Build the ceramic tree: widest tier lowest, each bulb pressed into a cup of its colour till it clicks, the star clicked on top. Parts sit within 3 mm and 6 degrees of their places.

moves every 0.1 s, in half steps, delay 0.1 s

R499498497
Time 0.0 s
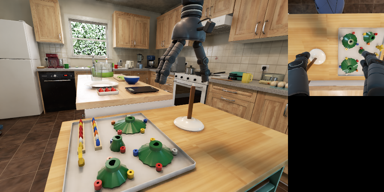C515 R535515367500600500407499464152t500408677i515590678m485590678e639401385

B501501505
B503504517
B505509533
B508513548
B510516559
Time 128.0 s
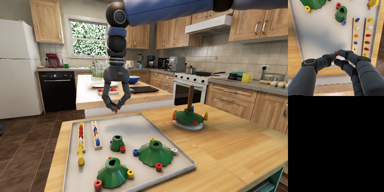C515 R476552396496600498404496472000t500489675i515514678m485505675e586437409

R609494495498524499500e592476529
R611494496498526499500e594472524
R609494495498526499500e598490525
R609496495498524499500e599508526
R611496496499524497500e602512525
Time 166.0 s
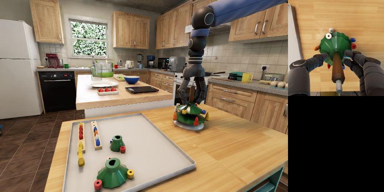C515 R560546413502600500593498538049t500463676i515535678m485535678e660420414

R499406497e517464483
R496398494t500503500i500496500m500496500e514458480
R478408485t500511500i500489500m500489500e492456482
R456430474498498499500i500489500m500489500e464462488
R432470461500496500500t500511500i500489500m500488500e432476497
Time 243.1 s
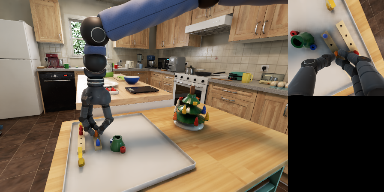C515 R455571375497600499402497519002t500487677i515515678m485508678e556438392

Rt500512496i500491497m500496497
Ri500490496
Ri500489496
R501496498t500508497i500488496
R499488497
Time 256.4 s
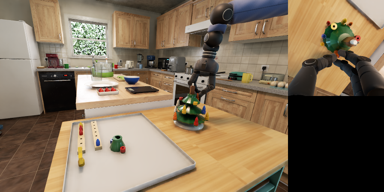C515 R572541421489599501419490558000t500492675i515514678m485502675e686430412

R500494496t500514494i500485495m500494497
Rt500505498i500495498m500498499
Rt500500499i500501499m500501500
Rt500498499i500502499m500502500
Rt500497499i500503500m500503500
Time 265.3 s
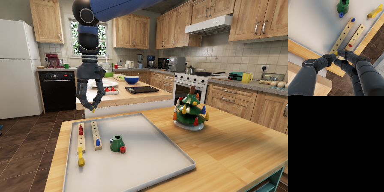C515 R451549392499600497445497417000t500490676i515513678m485504676e559423388

R606478504499462497500e578456537
R609478501499460497500e587478547
R608478503499460497500e590484545
R607476505499462497500
R607478505499462497500e589486537
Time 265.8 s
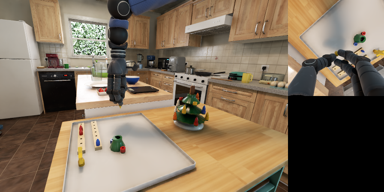C515 R480544394500600497478497402000t500490676i515513678m485504676e584413399

R608478503499462497500e596500541
R607478505499462497500
R606476504499462497500
R606476503499462497500
R606476503501462498500e599506526
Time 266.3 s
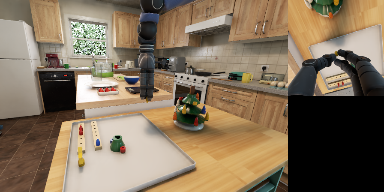C515 R509538396501600497513497401000t500490676i515513678m485504676e611408407

R607478505501462498500e604514525
R609480506499462497500e602500514
R607476505499462497500
R606476504499464497500
R599478504499466497500
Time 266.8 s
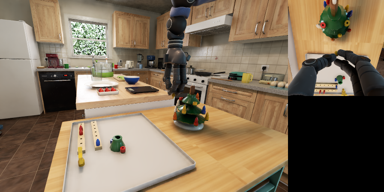C515 R538533398502600498547498412000t500490676i515513678m485504676e641408410

R585482503501470498500e581496495
R569488503501474498500
R551496501499480497500
R537504499499488497500
R520512499501494498500
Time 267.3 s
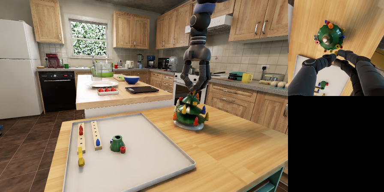C515 R558530399503600499567497425000t500490676i515513678m485504676e658408410

R507520498
R501518498
R499510497
R500504496
hold
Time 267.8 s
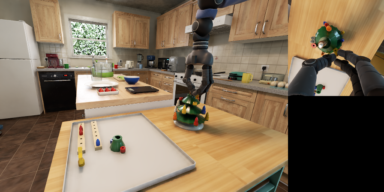C515 R559535399503600499568497427000t500490676i515513678m485504676e657410411

hold
hold
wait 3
R498502499499500497500
R497506501498500495500
R495508502496500494500
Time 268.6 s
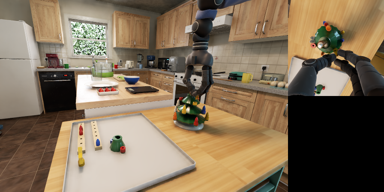C515 R559535400504600498568496427000t500490676i515513678m485504676e655410411

R495508502496500494500
R496508499e484500502
R500506496
R500504496
hold
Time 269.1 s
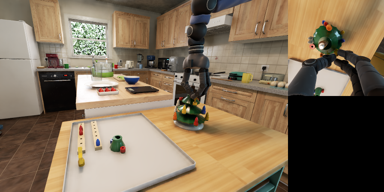C515 R558538400508600496568492427000t500490676i515513678m485504676e652410411

R499500497
hold
hold
R501498496
hold
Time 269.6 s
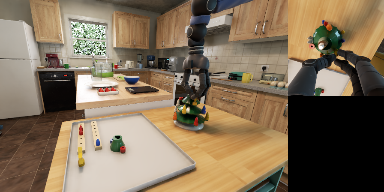C515 R558539400508600496568492427000t500490676i515513678m485504676e652410411

hold
hold
R499502497t500512495i500484493m500494497
R499506497t500518492i500480491m500490495
R501508498t500518491i500479490m500490495
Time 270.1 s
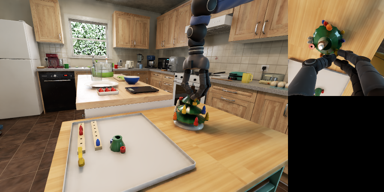C515 R558539400508600496568492427000t500490676i515513678m485502675e651411412

R501512498
R501518498
R501522498
R503526499
R503522497t500518491i500481493
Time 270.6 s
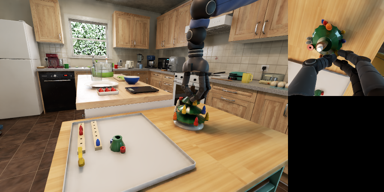C515 R558542400508600496568492427000t500492675i515514677m485502675e651412412

hold
Rt500513494i500485495m500493497
R501514496t500505498i500495499m500498499
R501506496t500499500i500501500m500501500
R501498496t500498500i500502500m500502500
R501492496t500497500i500502500m500503500
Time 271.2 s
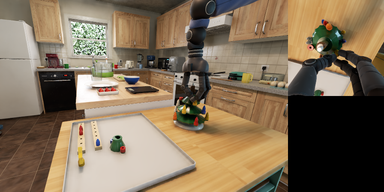C515 R558542400508600496568492427000t500491675i515516677m485503675e651413412

Rt500496500i500503500m500504500
Rt500491501i500506500m500512502
R500494496t500490501m500513502
Rt500493501i500502500m500511502
Rt500497501i500498501m500506502
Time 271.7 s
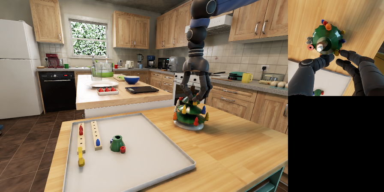C515 R558541400508600496568492427015t500480676i515522678m485515677e651412412

Rm500503501
hold
Ri500499500
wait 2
R499488497
R499474497e503486493
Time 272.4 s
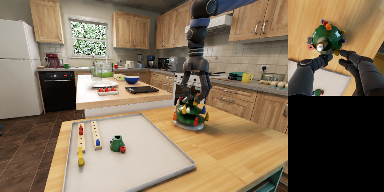C515 R558541400508600496568492427018t500479676i515520678m485519678e652412412

R491456495
R476448489500498500500
R442470484502494501500
R412502479502492501500e408494499
R398520475500492500500e391502499
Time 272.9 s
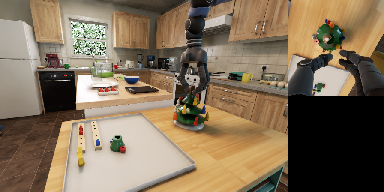C515 R550532398507600497570493429018t500479676i515520678m485519678e641406410

R396522475500494500500e393510499
R399520474501494503500e400514498
R401518472500492504500e402512492
R401518472501492503500
R397518473501492503500
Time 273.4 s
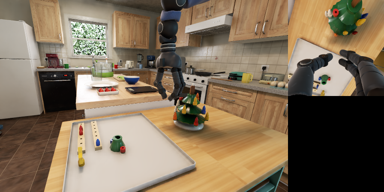C515 R522539392508600497574493434018t500479676i515520678m485519678e611408407

R397520473501492503500
R398520475500492504500e405522478
R398520475500492504500e408520473
R399520474503492503500
R399518474503492503500
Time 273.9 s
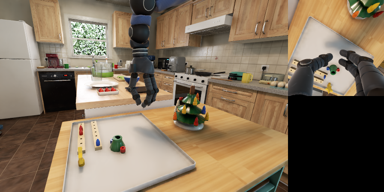C515 R494545385507600498579493439018t500479676i515520678m485519678e584413399

R399518474501492503500
R399520474501494503500
R399520474501494503500e410530455
R398518475500492504500
R401518474502492505500
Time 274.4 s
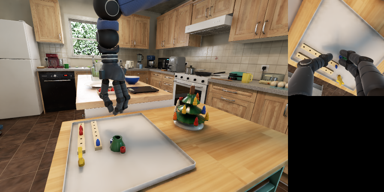C515 R466551379506600499583494445018t500479676i515520678m485519678e560420387

R402520475503492503500
R408518477501494503500
R426516480501494503500
R446514485
R461514489501498503500
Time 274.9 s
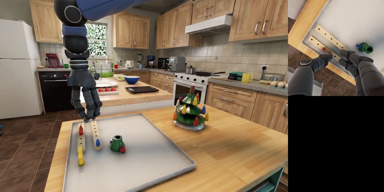C515 R443556373505600499587496450018t500479676i515520678m485519678e542429374

R472516494501498503500
R485520494
R495522496
R501518498
R501510498
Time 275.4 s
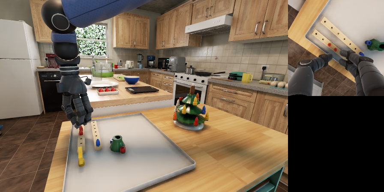C515 R437562372504600500587497451018t500479676i515520678m485519678e538434372

R501504498
hold
hold
hold
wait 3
R501504498
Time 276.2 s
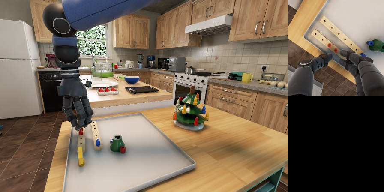C515 R437563372503600500587497451018t500479676i515520678m485519678e538434372

R501514498
R501522498e488518493
R501526498t500504500i500495500m500496500
R499522497t500505500i500494500
R501518498i500494500m500496500
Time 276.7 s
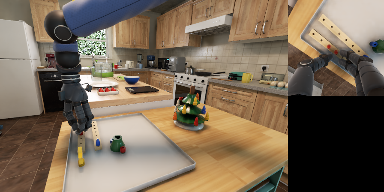C515 R437569373504600500587497451012t500482676i515517679m485517678e537437372

R501508498t500505500i500494499m500495500
Rt500505500i500494499
Rt500505500i500494500m500495500
Rt500499500i500500499m500495500
Ri500500499m500495500
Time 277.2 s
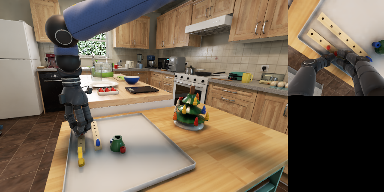C515 R437570373503600500587497451003t500486677i515512679m485510678e536438372

Rt500504499i500496499m500499500
Rt500509497i500493498m500498498
Rt500512496i500491497m500496497
Ri500490496
Ri500489496
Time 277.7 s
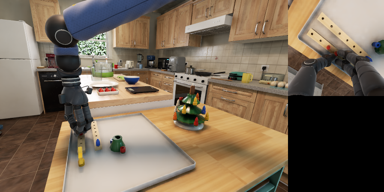C515 R437570373503600500587497451000t500489676i515513679m485505676e536438372

R499496497
R499490497
R501480498
R501468496
R503456497
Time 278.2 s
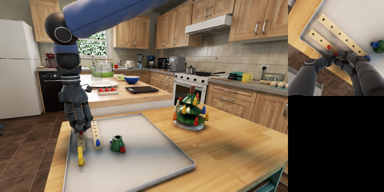C515 R437567373503600500587497451000t500489676i515513679m485505675e537436372

R508438501500502500500
R521424508500506500500
R552432520500516500500
R583452530498524499500
R599468538498528499500e584474567
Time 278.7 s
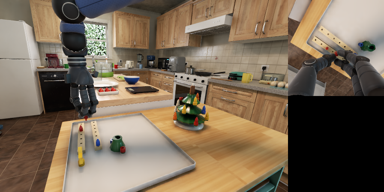C515 R448551377503600500581498442000t500489676i515513679m485505675e550425381

R602474542499530497500
R601474539501532498500
R601476537501532498500
R603476540499530497500
R603476540498530499500e593490549
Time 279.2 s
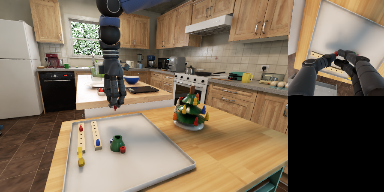C515 R475545388502600499562498421000t500489676i515513679m485505675e576419398

R598476540498530499500
R599474538499530497500
R599474538499530497500
R601476539501530498500e599496532
R601476539501530498500e601494526
